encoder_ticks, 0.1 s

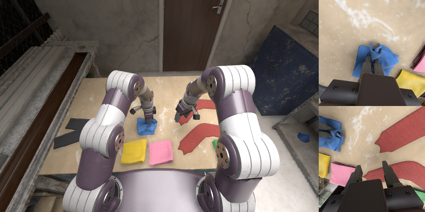R joints -5 21 33 91 14 35 -37, 448 -126 942, -1 14 -99, 50 -86 -13, 55. L joints -16 53 7 89 3 34 -66, 478 65 857, -7 -1 -100, -98 -18 7, 10. Torso joints 730. Base. Head 0 52. Camera 19 -1 1599, 62 0 -79, 0 -100 0
1995,2288,2424,3085,2209,2450,1626,55,1868,2650,2133,3065,2077,2434,1299,10,730,0,0,2048,2048,2639

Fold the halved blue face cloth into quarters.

1995,2288,2424,3085,2209,2450,1626,55,1874,2635,2151,3093,2059,2371,1269,5,730,0,0,2048,2047,2639
